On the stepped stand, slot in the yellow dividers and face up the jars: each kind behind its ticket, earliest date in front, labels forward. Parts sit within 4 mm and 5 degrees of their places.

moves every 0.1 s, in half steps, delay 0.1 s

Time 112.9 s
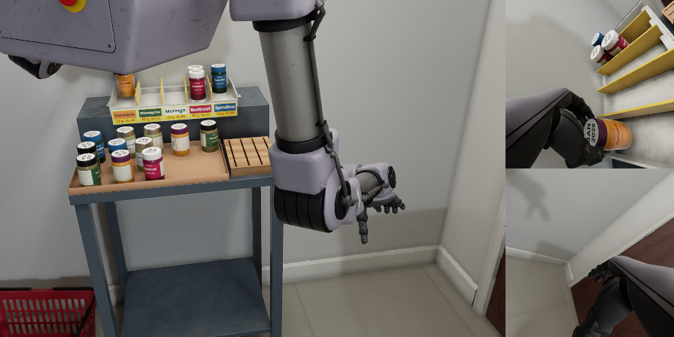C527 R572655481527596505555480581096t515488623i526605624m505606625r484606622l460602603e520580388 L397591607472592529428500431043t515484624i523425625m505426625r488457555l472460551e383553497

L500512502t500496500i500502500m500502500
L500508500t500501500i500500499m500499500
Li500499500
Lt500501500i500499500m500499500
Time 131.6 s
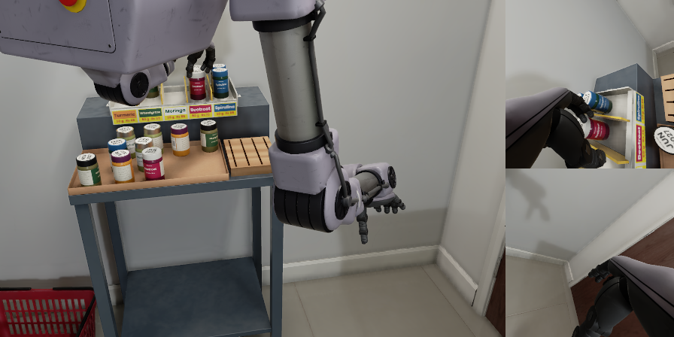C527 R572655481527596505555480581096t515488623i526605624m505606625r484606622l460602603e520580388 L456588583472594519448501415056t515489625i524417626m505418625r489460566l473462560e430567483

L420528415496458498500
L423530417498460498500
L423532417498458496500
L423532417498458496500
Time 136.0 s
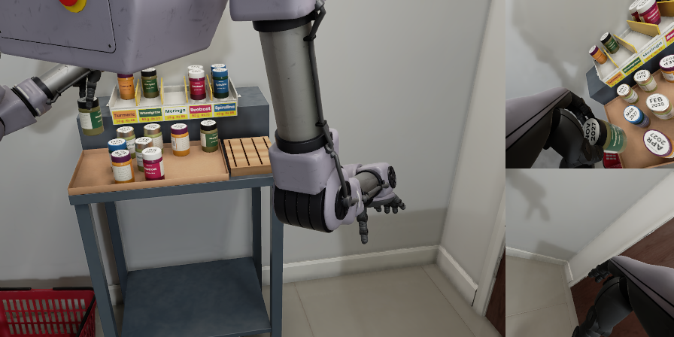C527 R572655481527596505555480581096t515488623i526605624m505606625r484606622l460602603e520580388 L398586520479597491538500408042t514483625i523424626m505426625r488458556l472460551e372572442

L508474552500530500500t501486498i499508499m500507498
L504474556502532500500t501488498i500507499m500506498
L500476554502534500500t501488498i500506499
L502478554500534500500t501489498
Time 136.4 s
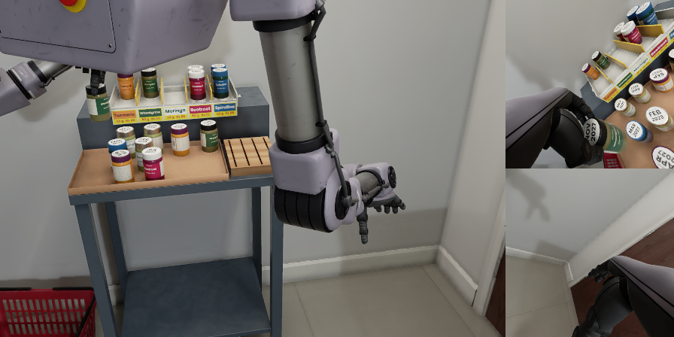C527 R572655481527596505555480581096t515488623i526605624m505606625r484606622l460602603e520580388 L400581531478597496518500402043t514483625i523425626m505426625r488457556l472460551e362565454

L504480556500532498500
L512486560500532498500t501486498
L517490561500530498500t502483497i499508498m500507498
L525494565500530498500t502482497m500508498
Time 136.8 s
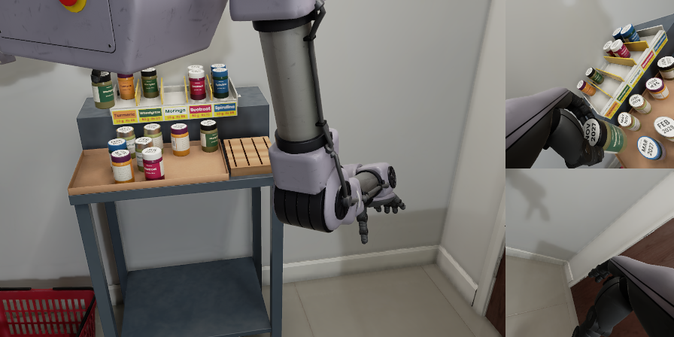C527 R571655481527596505555480581096t515488623i526605624m505606625r484606622l460602603e520580388 L401577543477597501494500400043t514484624i523425625m505426625r488457556l472460551e346545468

L525494567502528500500
L525496571502528500500i499509499
L527496573502528500500t501481497m500509498
L527496573502528500500
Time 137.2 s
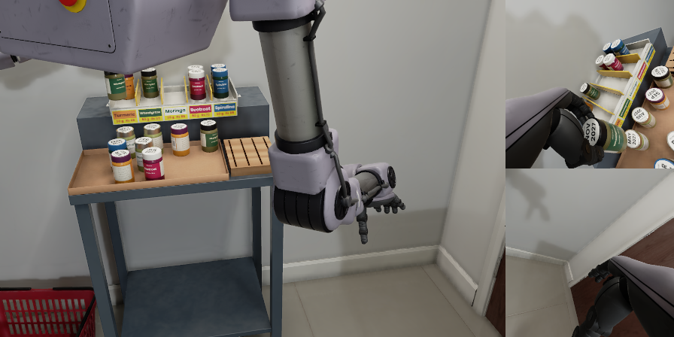C527 R572655481527596505555480581096t515488623i526605624m505606625r484606622l460602603e520580388 L406576556478597505474499403043t515483624i523425625m505426625r488457556l472460551e354551474

L529496573502528498500t501482497
L529496573500528500500t502484497i499509499m500509498
L529494575502530500500t502485498i499508499m500508498
L531496573502530500500t501487498i500507499m500507498
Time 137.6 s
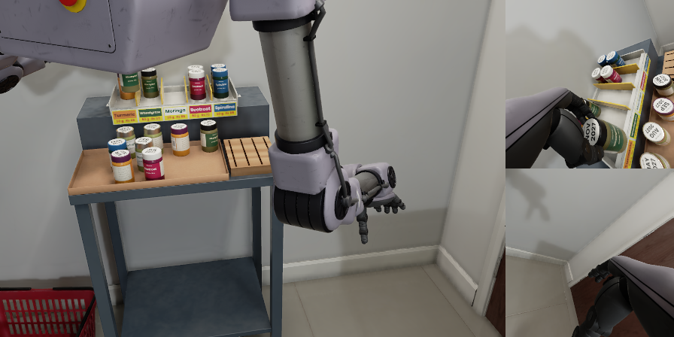C527 R572655481527596505555480581096t515488623i526605624m505606625r484606622l460602603e520580388 L411576572480598509455499411042t514483624i523425626m505426625r488457556l472460551e368557482

L527500565502528500500t501488498
L525506561500526500500t500489498i500506499m500506498
L520514555500526500500
L510530546502524500500
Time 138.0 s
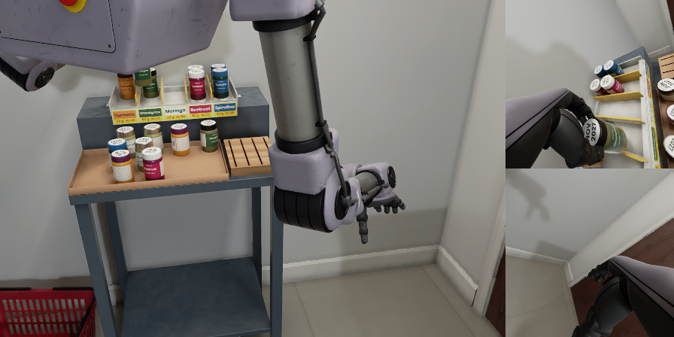C527 R572655481527596505555480581096t515488623i526605624m505606625r484606622l460602603e520580388 L417576586483598513438500421043t515483624i523425626m505426625r488457556l472460551e381557492

L501546536502522500500t501485498i500507499m500506498
L495558524502518500500t501484497m500507498
L497556516502512500500t501483497
L496536508502506500500
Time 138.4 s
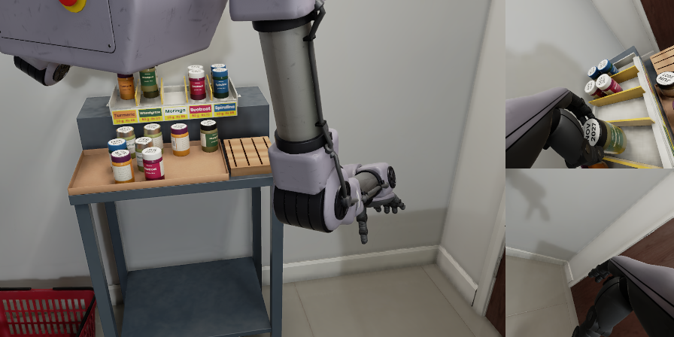C527 R572655481527596505555480581096t515488623i526605624m505606625r484606622l460602603e520580388 L418584594485598516426500432043t514483624i523425626m505426625r488457556l472460551e387556496

Lt501485498i500508499
hold
hold
L500508508496502500500
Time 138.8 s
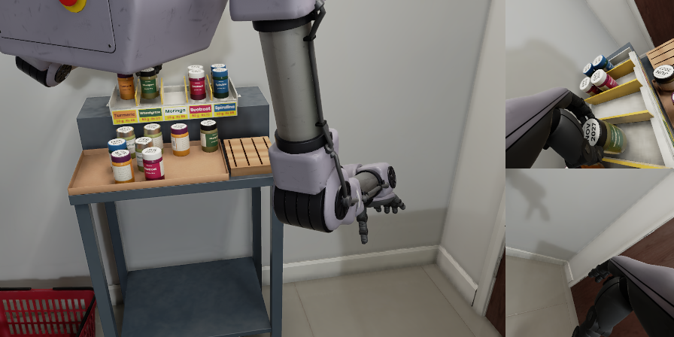C527 R572655481527596505555480581096t515488623i526605624m505606625r484606622l460602603e520580388 L418589595486597517425500434043t514483624i523425626m505426625r488457556l472460551e387557495

L499516514494502498500t502486498i500507499
L500518512
L500516506t501490499i500505499m500505499
L500512500t500497500i500502500m500502500
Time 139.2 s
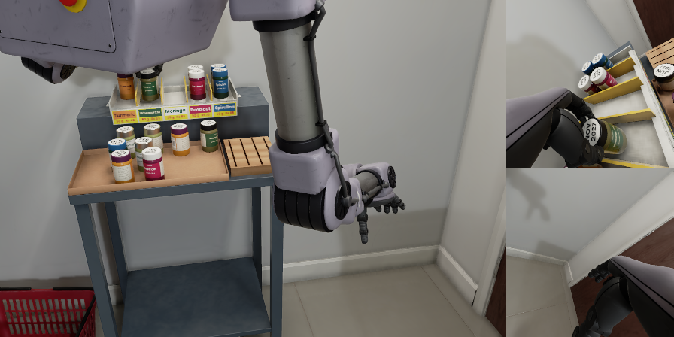C527 R572655481527596505555480581096t515488623i526605624m505606625r484606622l460602603e520580388 L418592597487598515424499435043t515483624i523425626m505426625r488457556l472460551e390556497

L500506500t499500500i500499500m500499500
L498504500t499500500
Lt499500500i500499500m500499500
Lt500501500i500499500m500499500
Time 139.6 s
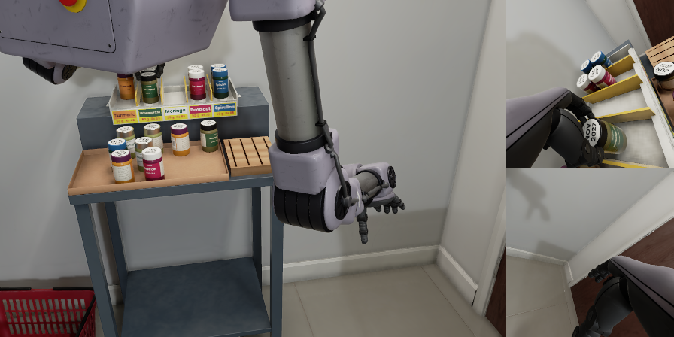C527 R572655481527596505555480581096t515488623i526605624m505606625r484606622l460602603e520580388 L418593597486598515424499435046t514485625i523424626m505425625r488457556l472460551e390556497

L500498500t500503500i500497500m500497500
L500488500t501506500i501494500m500493500r500501503l500501502
L500476498t501504500m500494500r500502506l501502505
L502470488498494496500t501501500i500497500r500503507l501503506
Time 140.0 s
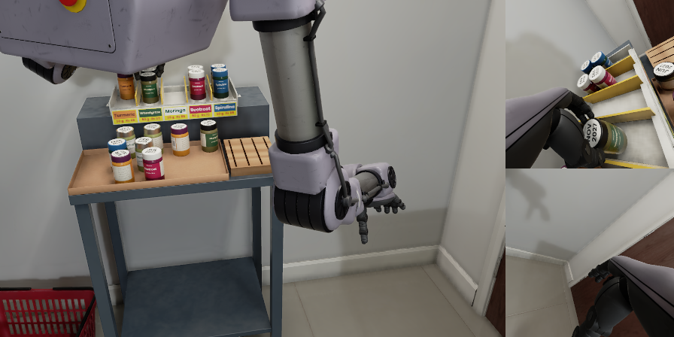C527 R572655481527596505555480581096t515488623i526605624m505606625r484606622l460602603e520580388 L418592597486598515424499435055t514489625i524419626m505420625r488458557l472460552e390556497

L505470476496486494500m500499500r500502506l500502505
L506474460494476492500r500501504l500500504
L506478448492470490500r500500503
L503482436490466488500
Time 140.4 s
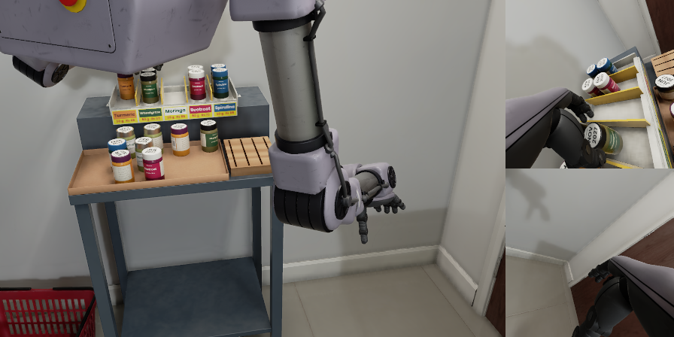C527 R572655481527596505555480581096t515488623i526605624m505606625r484606622l460602603e520580388 L419586591489599511433500426056t515489625i524417626m505418625r489460565l473462558e386557495

L503486432490464488500
L503492426489464486500
L505496424491462484500
L503502420491462484500
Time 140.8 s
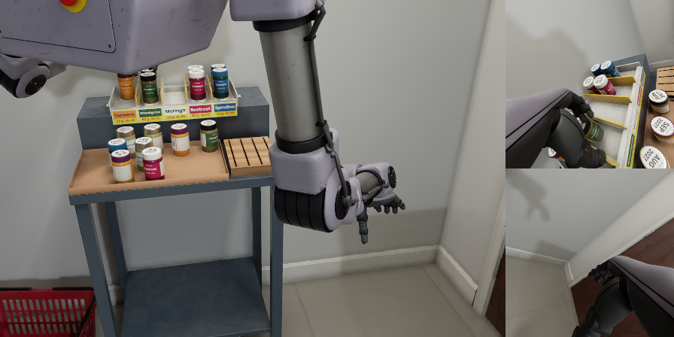C527 R572655481527596505555480581096t515488623i526605624m505606625r484606622l460602603e520580388 L420583576496600502453500412056t515489625i524417626m505418625r489460566l473462559e377560486

L503506422493462484500
L503512424493462484500
L503520426493462484500
L503526432495462482500
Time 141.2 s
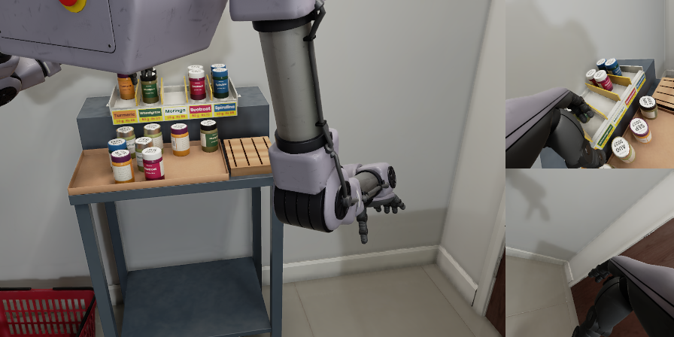C527 R572655481527596505555480581096t515488623i526605624m505606625r484606622l460602603e520580388 L421585560507600499479500402056t515489625i524417626m505418625r489460566l473462559e367561474

L503534436497462482500
L502540444499464484500
L502546450499464484500
L502552456501462484500
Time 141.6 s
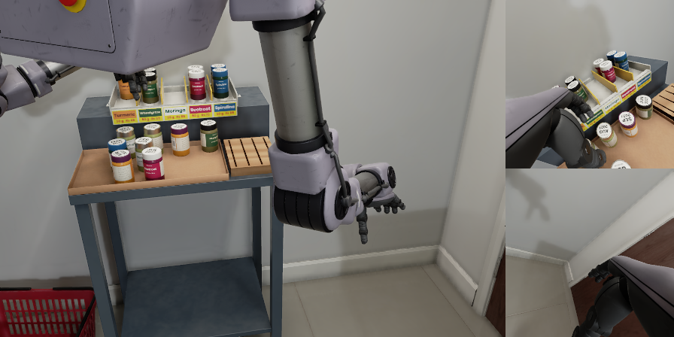C527 R572655481527596505555480581096t515488623i526605624m505606625r484606622l460602603e520580388 L422592547519598501506500400056t515489625i524417626m505418625r489460566l473462559e365566460

L500556462501462484500
L501560468503462484500
L499562474505464486500
L499562478505464486500
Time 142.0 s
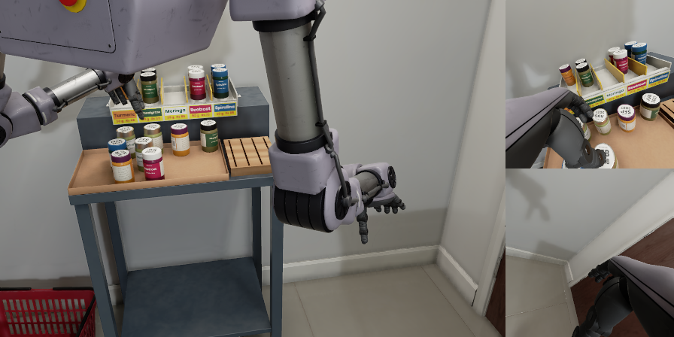C527 R572655481527596505555480581096t515488623i526605624m505606625r484606622l460602603e520580388 L422604540529595510532500405056t515489625i524417626m505418625r489460566l473462559e373573444

L501558482505464486500
L502548488508468488500
L502538492506476492500
L500522496504486496500
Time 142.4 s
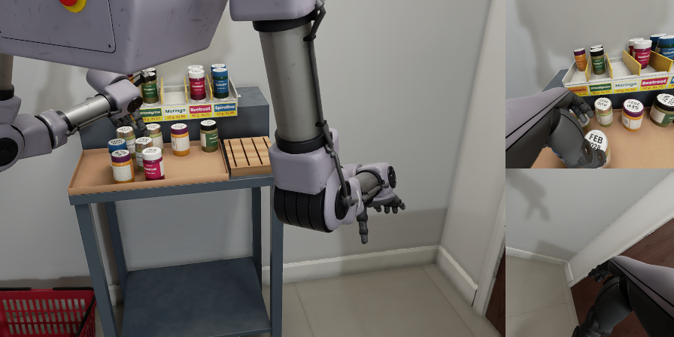C527 R572655481527596505555480581096t515488623i526605624m505606625r484606622l460602603e520580388 L423614537534591522553500415056t515489625i524417626m505418625r489460566l473462559e383577432

hold
hold
hold
L498516502
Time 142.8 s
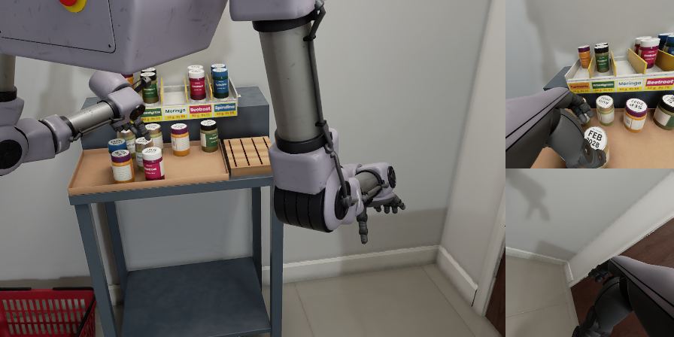C527 R572655481527596505555480581096t515488623i526605624m505606625r484606622l460602603e520580388 L423616537535591524557500418056t515489625i524417626m505418625r489460566l473462559e386578430

L498532502t500499500i500501500m500502500
L498536502t500495500i500504500m500505500
L500528500m500505500
L500516500t500496500i500505500m500505500
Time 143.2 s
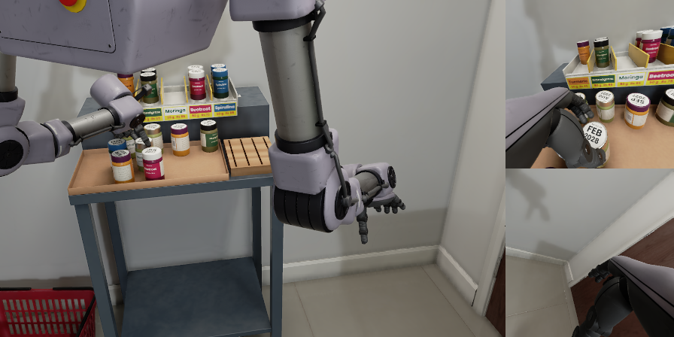C527 R572655481527596505555480581096t515488623i526605624m505606625r484606622l460602603e520580388 L422622537535591524557500418051t515487625i523420626m505421625r489460566l473462559e386578430

Lt500496500i499505500m500505500
Lt500496499i500502499m500502499
L500498500t501481496i499508498m500508497r500500498l500500499
L500484500t503467491i499515497m500515495r500500497l500500497
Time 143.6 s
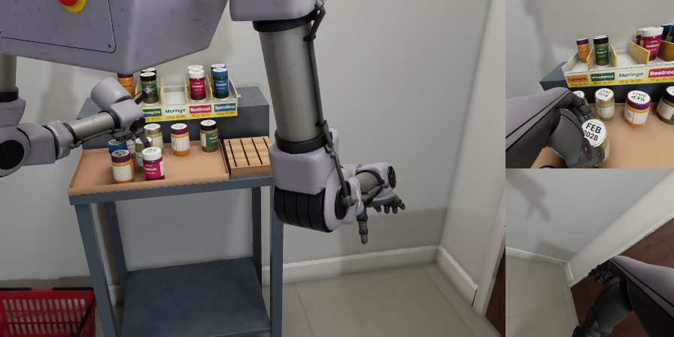C527 R572655481527596505555480581096t515488623i526605624m505606625r484606622l460602603e520580388 L422623537535591524557500418045t515484624i523424625m505424625r489460566l473462559e387578430

L500464500t503465490i499517497m500517495
L500438500500498500500t503467491i499518497m500518495r500500497
L500418500t503471492i499516497m500516496r500500497l500500498
L500402502500496500500t503475494i499512498m500513497l500500498
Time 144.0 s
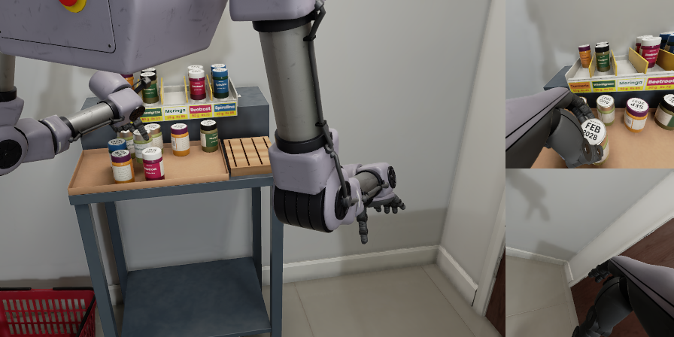C527 R572655481527596505555480581096t515488623i526605624m505606625r484606622l460602603e520580388 L422615537534591524558500418041t514482624i523425625m505425625r489460562l473462556e386578430

L500394504500496500500t503481496i499509498m500510497r500500497l500500498
L500394508500494500500t502486498i500506499m500507498l500499498
L503394514500494500500t502490498i500505499m500506498r500499497l500499498
L503404524500492500500t501492499i500504499m500505499l500499498
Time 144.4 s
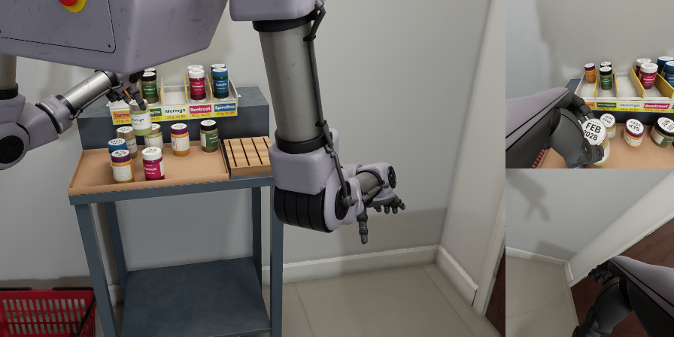C527 R572655481527596505555480581096t515488623i526605624m505606625r484606622l460602603e520580388 L422593538534591526560500420043t515483624i523425625m505425625r489460559l473461554e384577436

L505408532500492500500r500499498l500499498
L508420544500492500500t501487498i500506499m500506498r500499499
L510426554500492500500t501482497i499508499m500509498r500499499
L511440566500492500500t501480497r500499499
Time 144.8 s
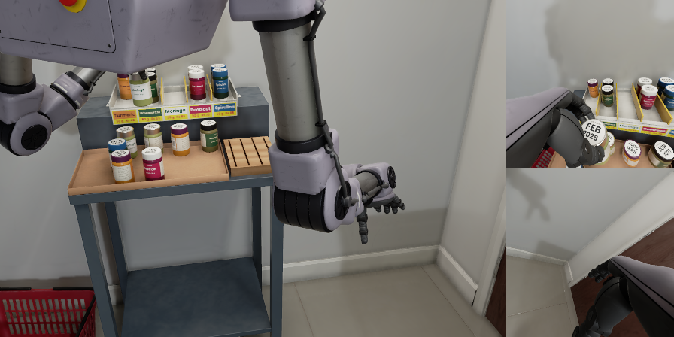C527 R572655481527596505555480581096t515488623i526605624m505606625r484606622l460602603e520580388 L423576545532591527565500424043t515483624i523425625m505425625r488458556l472460551e388578452

L513450574500492500500t502480496i499509498m500510497
L515464583500492500500r500499500
L518472591500492500500t502483497i499509499
L520482597500490502500t501484497i499508499m500509498
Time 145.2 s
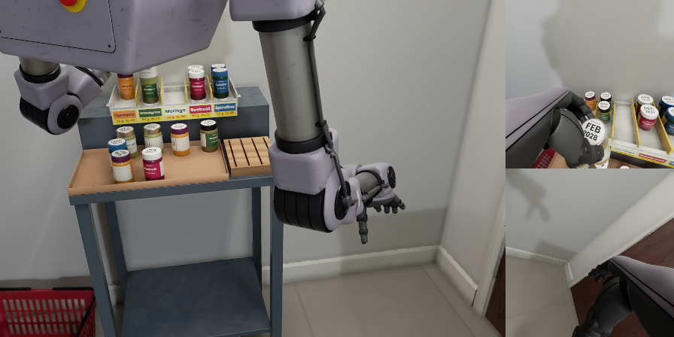C527 R572655481527596505555480581096t515488623i526605624m505606625r484606622l460602603e520580388 L426566561531591529569499428042t515483624i523425625m505425625r488457556l472460551e397575470

L522490601500490502500
L524504601502490500500m500508498
L522514601502490500500t501485498i499507499
L522524595502492500500
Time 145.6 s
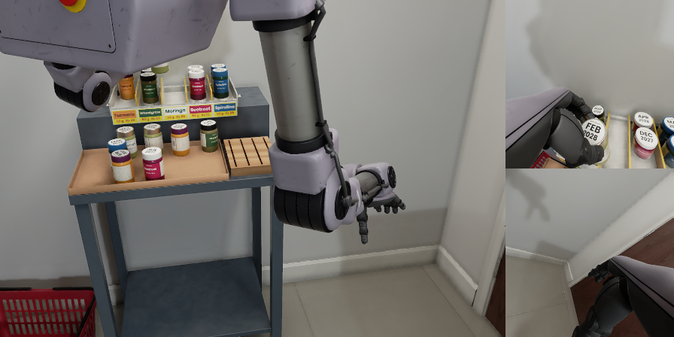C527 R572655481527596505555480581096t515488623i526605624m505606625r484606622l460602603e520580388 L430565582529591531574499433042t515483624i523425625m505425625r488457556l472460551e409568485

L522534591502492500500t502486498
L517546585502490500500
L511554578502490500500i500506499m500507498
L505564564502492500500t501487498
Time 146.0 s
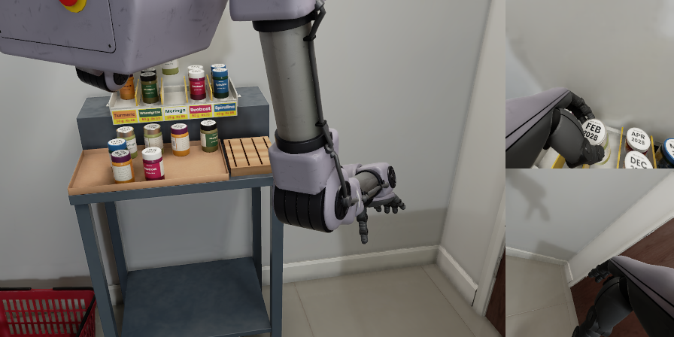C527 R572655481527596505555480581096t515488623i526605624m505606625r484606622l460602603e520580388 L434573600527591532578499437043t515483625i523425625m505425625r488457556l472460551e419561495

L498570550502494500500
L494572538502494500500
L495558526
L497538514
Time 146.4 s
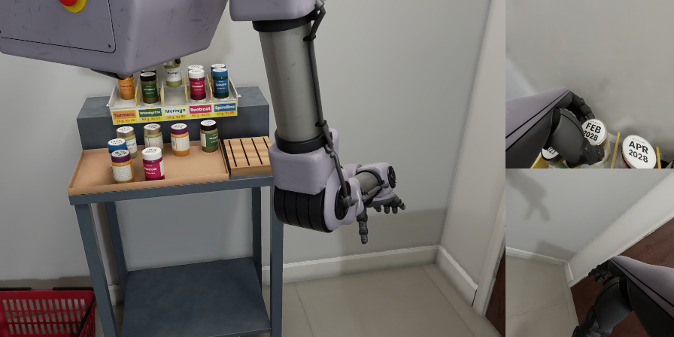C527 R572655481527596505555480581096t515488623i526605624m505606625r484606622l460602603e520580388 L433586610525591534581499441043t515483625i523425625m505425625r488457556l472460551e423555500

hold
hold
hold
L500510506496500504500
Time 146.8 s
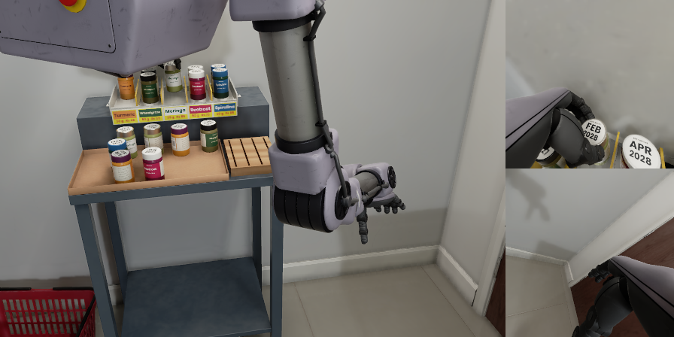C527 R572655481527596505555480581096t515488623i526605624m505606625r484606622l460602603e520580388 L433589611525591534581500441043t515483625i523425625m505425625r488457556l472460551e423555500

L498518512494502506500
L500518512
L498514506t500489498i500505499m500506498
L498512502t500496500i500502500m500502500
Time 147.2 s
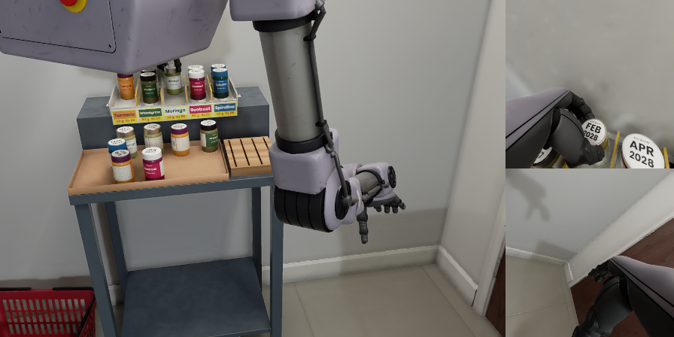C527 R572655481527596505555480581096t515488623i526605624m505606625r484606622l460602603e520580388 L433592613523592532580500440043t515483625i523425625m505425625r488457556l472460551e425552503

L500508500t500501500i500499500m500499500
hold
Li500499500m500499500
Lt500501500i500499500m500499500
L500500500498500500500t500503500i500497500m500497500
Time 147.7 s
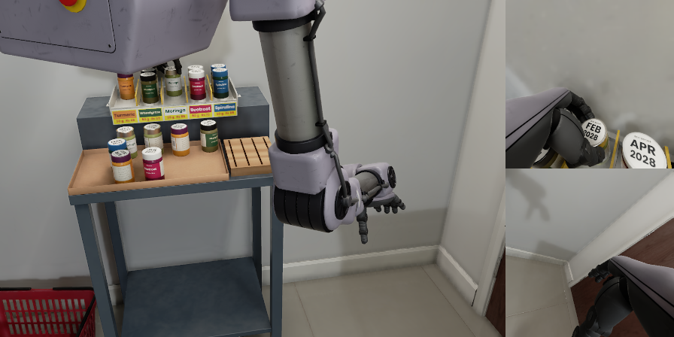C527 R572655481527596505555480581096t515488623i526605624m505606625r484606622l460602603e520580388 L433593613523592532580500440046t515485625i523423625m505424625r488457556l472460551e425552503

L500490500t500506500i501494500m500494500r500501503l500501502
L500476498t500504500r500501505l500501504
L503464482500494502500t500501500i500497500m500497500r500501505l501502505
L506462462498486502500r500501505l500501505
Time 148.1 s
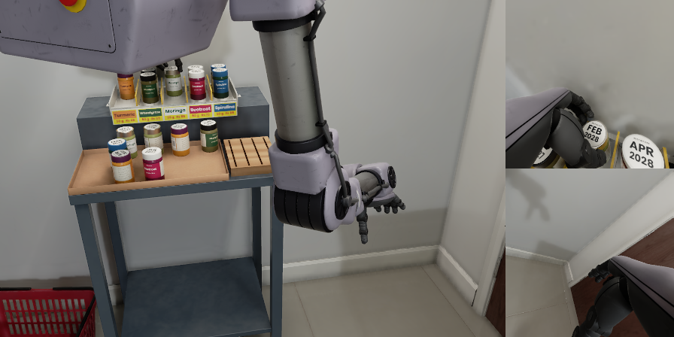C527 R572655481527596505555480581096t515488623i526605624m505606625r484606622l460602603e520580388 L433590613523592531580500440057t515489625i524418625m505418625r488458560l473461554e425552503

L505468438496478504500r500501504l500501504
L499476420496472504500r500502504
L492492408494468504500
L488504404492464502500l500500501
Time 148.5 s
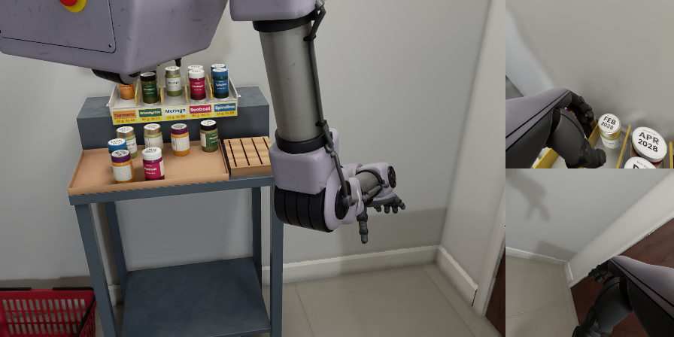C527 R572655481527596505555480581096t515488623i526605624m505606625r484606622l460602603e520580388 L433584600515593533589501454056t515489625i524418625m505418625r489460565l473463559e426558497

L486520402492460502500
L484536405492460502500
L482552409490460502500
L483562415490458500500
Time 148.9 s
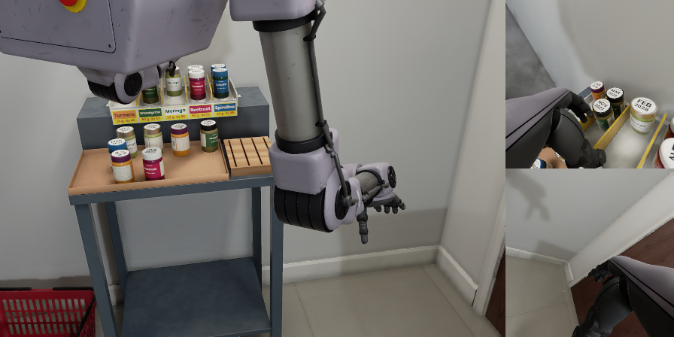C527 R572655481527596505555480581096t515488623i526605624m505606625r484606622l460602603e520580388 L430589580506595531598501480056t515489625i524418625m505418625r489460566l473463560e427565487

L483572427492458500500
L485576439492460500500
L486576455492464500500
L487574469492468498500
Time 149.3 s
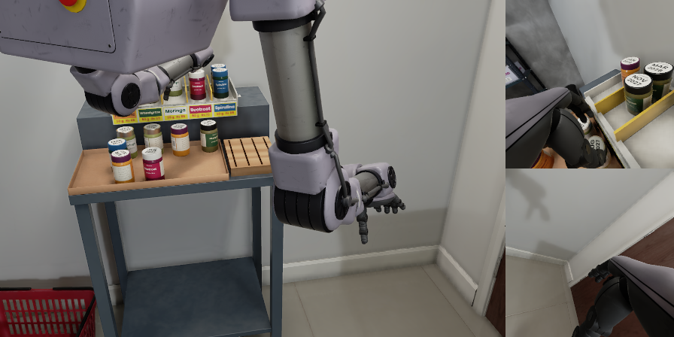C527 R572655481527596505555480581096t515488623i526605624m505606625r484606622l460602603e520580388 L426603566497596526600501508056t515489625i524418625m505418625r489460566l473463560e427570479

L489566484494474498500
L492554494496480498500
L494532500498488498500
L498512500498496500500
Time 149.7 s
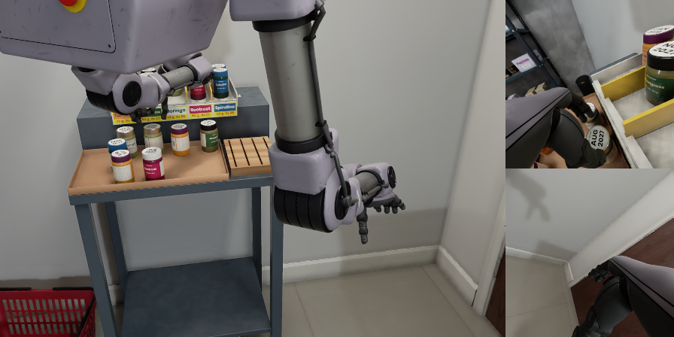C527 R572655481527596505555480581096t515488623i526605624m505606625r484606622l460602603e520580388 L424616563494597522597500525056t515489625i524418625m505418625r489460566l473463560e427569480

hold
hold
hold
hold
L498514502
